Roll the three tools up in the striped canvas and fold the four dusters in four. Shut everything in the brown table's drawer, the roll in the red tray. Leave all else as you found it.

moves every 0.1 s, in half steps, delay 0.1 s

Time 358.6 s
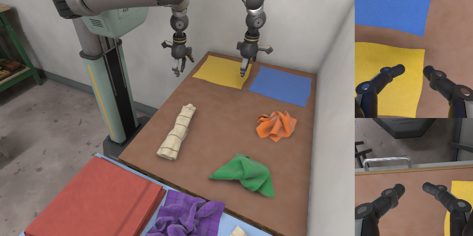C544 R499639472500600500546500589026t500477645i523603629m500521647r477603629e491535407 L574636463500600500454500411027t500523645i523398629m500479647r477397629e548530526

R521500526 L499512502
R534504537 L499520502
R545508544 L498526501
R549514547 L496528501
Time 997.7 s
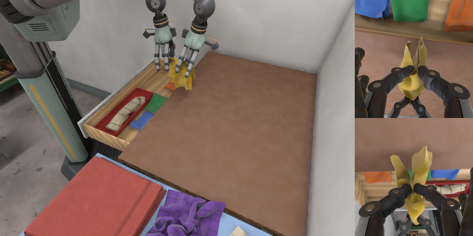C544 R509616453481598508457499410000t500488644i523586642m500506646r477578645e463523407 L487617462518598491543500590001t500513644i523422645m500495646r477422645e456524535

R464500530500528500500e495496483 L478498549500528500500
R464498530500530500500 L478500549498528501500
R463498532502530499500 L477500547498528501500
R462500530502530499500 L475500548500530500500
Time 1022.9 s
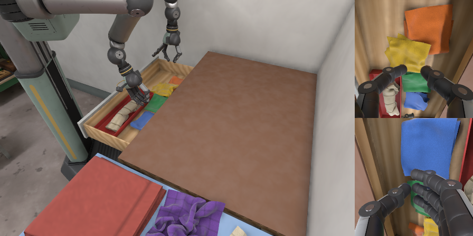C544 R457659442542588479422548540000t500487645i523504647m500504647r477504647e466546424 L487645511494599488589500454019t500519645i523397629m500482647r477399631e450540571

R503522497496502491500t500506500e494512547
R503528497495500489500t500503498i500499499m500498498r500498499e493524545
R505530497495500489500t500504498m500497498e493536535
R507530494496500491500t500503498e492538525
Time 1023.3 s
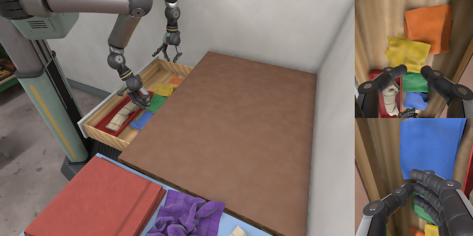C544 R458665442548584475425554539000t500491645i523503647m500506647r477504647e464549433 L487645511494599488589500454019t500519645i523397629m500482647r477399631e450539571

R509530494496500493500i500499500
R511528493497500495500t500503499 L499496498
R510530491497498497500
R512528491499500496500
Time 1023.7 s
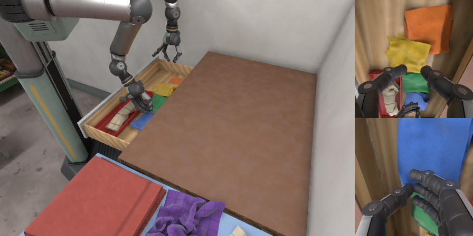C544 R460672441552581473428559537000t500491645i523502646m500506647r477503646e463557437 L487645511494599488589500454019t500519645i523397629m500482647r477399631e450540571

R510522491e500522484
R507514494499500498500e500516484 Le502494493
Re499508490
hold
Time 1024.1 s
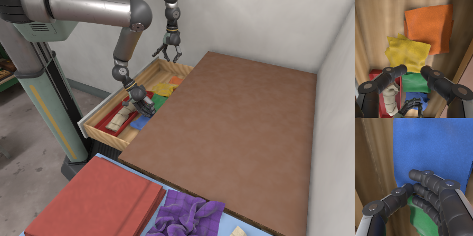C544 R463676439553580472429560537000t500491645i523502646m500506647r477503646e462562435 L488645511494599488589500454019t500519645i523397629m500482647r477399631e450540571

hold
hold
R500498500
R503500497
R507502496499500498500
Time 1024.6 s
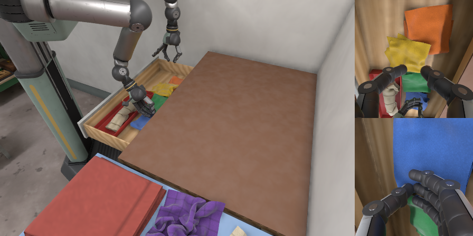C544 R463676439553580472429560537000t500491645i523502646m500506647r477503646e462562435 L487645511494599488589500454019t500519645i523397629m500482647r477399631e450539571

R507504494
R507504494499500498500
R507502494499500498500e501504487
R507502496e500506485
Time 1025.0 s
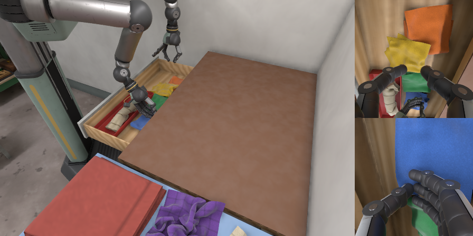C544 R465677438554579472430561537000t500491645i523502646m500506647r477503646e462562434 L487645511494599488589500454019t500519645i523397629m500482647r477399631e450539571

R507502496499500498500t500505497i500497499m500493498r500497499e501504489
R507502496t500511495i500494498m500490497r500494498e500502492
R507502494499500498500t500515493i500492497m500488496r500492497e500500492
R507502494t500514493e502502491
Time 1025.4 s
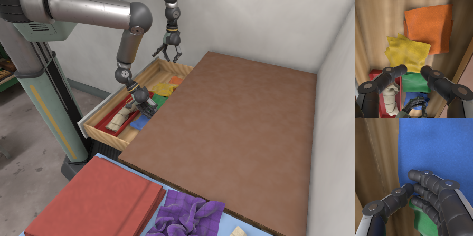C544 R467678437555578471430562536000t500492644i523500646m500505647r477501645e462563432 L487645511494599488589500454019t500519645i523397629m500482647r477399631e450539571

R509500496499500498500e502502491
R509500496m500486494e502500491
R509500496499500498500e500500492
R507500494
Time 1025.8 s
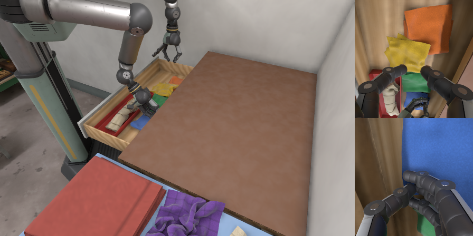C544 R469678436556578471431563536000t500495644i523494643m500506648r477495643e463563430 L488645511494599488589500454019t500519645i523397629m500482646r477399631e450539571

R507500494499500498500
R509500494
R509500496498500499500
R509500496
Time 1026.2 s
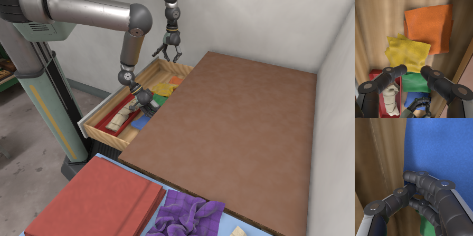C544 R471679435557577471432564536000t500495644i523494643m500506648r477495643e463563429 L487645511494599488589500454019t500519645i523397629m500482647r477399631e450539571

R507500494e501502487
R507500494499500498500e500502485
R507500496e500504485
R507500496e500504484
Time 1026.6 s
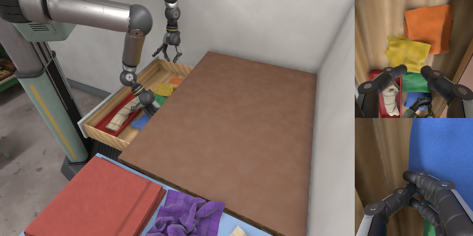C544 R474679434557576470433565535000t500495644i523494643m500506648r477495643e463564428 L487645511494599488589500454019t500519645i523397629m500482647r477399631e450539571

R505498497499500498500e500504485
hold
hold
hold
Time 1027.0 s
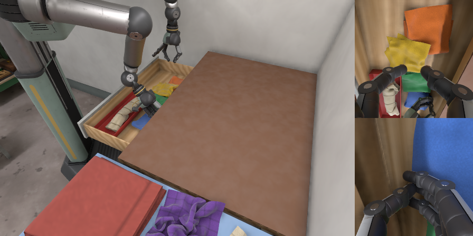C544 R475679434558575469433566535000t500495644i523494643m500506648r477495643e463565425 L487645511494599488589500454019t500519645i523397629m500482647r477399631e450539571

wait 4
R496488501
R492474502502498499500
R485460504502498501500
R477452508501500504500
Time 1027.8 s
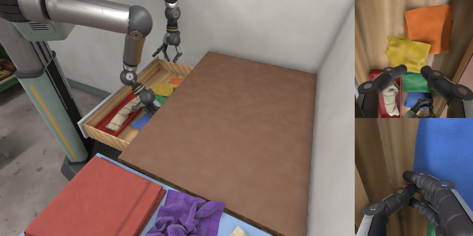C544 R475676434558576470433566535000t500495644i523494643m500506648r477495643e463563425 L487645511494599488589500454019t500519645i523397629m500482647r477399631e450539571

R472450511502500506500e507460513
R469452514503500505500e505446536
R469452514503502505500t500503499i500507502m500494497r500506502
R468452512504502507500t500499500i500509503m500497498r500508503
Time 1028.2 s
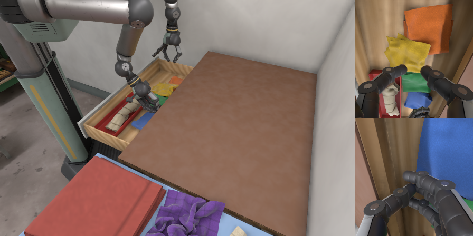C544 R469666437556578472430562536000t500495644i523494643m500506648r477495643e465554429 L487645511494599488589500454019t500519645i523397629m500482647r477399631e450540571

R466456511504500509500t500498500m500498498r500508503
R466454511505500511500t500500499m500497498e496422534
R468454510504500509500i500501500r500501500e491410546
R468456512504500509500t500502499e493436514
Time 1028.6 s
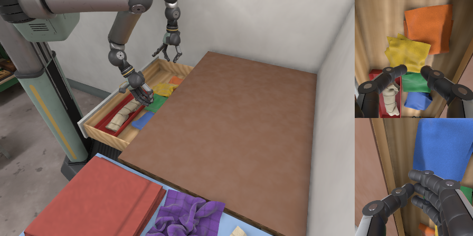C544 R462656439550583475426556538000t500492644i523502646m500507647r477502646e465542432 L487645511494599488589500454019t500519645i523397629m500482647r477399631e450539571

R472464511504502509500m500497499
R481474505502502508500
R488488501501500504500
hold
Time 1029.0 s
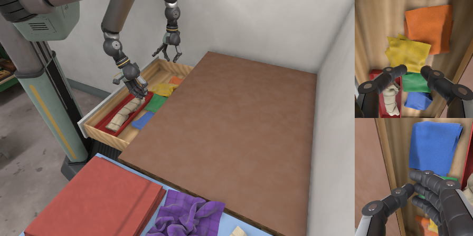C544 R456648442545586477423550540000t500492644i523502646m500507647r477502645e464531434 L487645511494599488589500454019t500519645i523397629m500482647r477399631e450539571

hold
hold
B497502500
B489507500
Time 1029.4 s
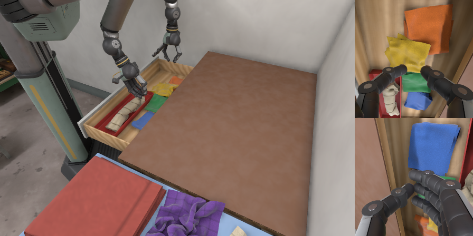C544 R456648442544587477423550540000t500492644i523502646m500507647r477502645e464531434 L487645511494599488589500454019t500519645i523397629m500482647r477399631e450539571

B477513500
B466520500
Rt500503499m500496498 B457526500
B451529499
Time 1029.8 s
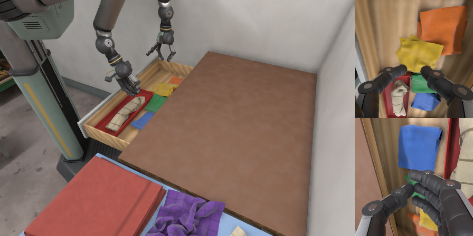C544 R444648447544587478423550540000t500492644i523502646m500506647r477502645e454531439 L476645516493599488589500454019t500519645i523397629m500482647r477399631e441539576

B449530499
B448531500
Rm500496499 B452529500
B458525500
